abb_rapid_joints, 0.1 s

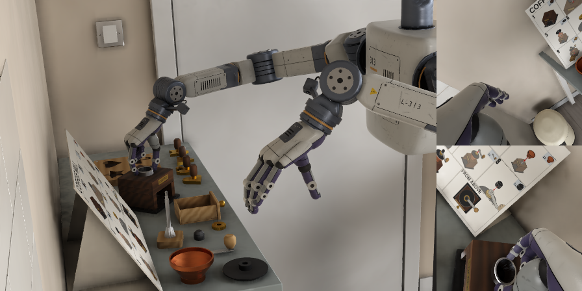R joints 68 55 -71 80 75 -51 3, 663 -338 100, 0 0 -100, 94 34 0, 25, tips 15 18 124, 15 72 125, 6 45 63, -10 43 56, -22 41 51. L joints 72 82 -55 117 75 -76 35, 500 382 271, 0 0 -100, -100 0 0, 96, tips 15 12 123, 21 -106 124, 4 -106 125, -13 -107 122, -28 -104 102. Torso joints 681. Camera 842 1465 747, -20 -93 -31, -97 23 -6
T_ROB_R: MoveAbsJ [67.6,55.1,-70.7,79.6,75.5,-51.2,3.4], vmax, fine, tool0;
T_ROB_R: g_MoveTo 25.2;
T_ROB_R: Set_thumb [14.9,18.1,124.3];
T_ROB_R: Set_index [14.6,71.9,125.4];
T_ROB_R: Set_middle [6.2,44.8,62.8];
T_ROB_R: Set_ring [-9.6,42.8,56.2];
T_ROB_R: Set_little [-21.6,41.5,51.3];
T_ROB_L: MoveAbsJ [72.3,81.7,-55.1,117.3,74.6,-76.1,35.2], vmax, fine, tool0;
T_ROB_L: g_MoveTo 96.0;
T_ROB_L: Set_thumb [15.0,12.0,123.1];
T_ROB_L: Set_index [21.1,-105.6,124.2];
T_ROB_L: Set_middle [4.0,-106.2,125.3];
T_ROB_L: Set_ring [-12.6,-106.9,121.5];
T_ROB_L: Set_little [-28.1,-104.4,102.2];
Set_torso [681.1];

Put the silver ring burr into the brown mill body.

T_ROB_R: MoveAbsJ [67.7,55.0,-70.8,79.5,75.5,-51.5,3.3], vmax, fine, tool0;
T_ROB_R: g_MoveTo 29.5;
T_ROB_R: Set_thumb [14.9,14.7,124.3];
T_ROB_R: Set_index [14.7,76.4,125.3];
T_ROB_R: Set_middle [6.3,44.9,62.8];
T_ROB_R: Set_ring [-9.6,42.2,56.2];
T_ROB_R: Set_little [-21.2,41.5,51.3];
T_ROB_L: MoveAbsJ [72.4,81.6,-55.1,117.2,74.6,-76.1,35.2], vmax, fine, tool0;
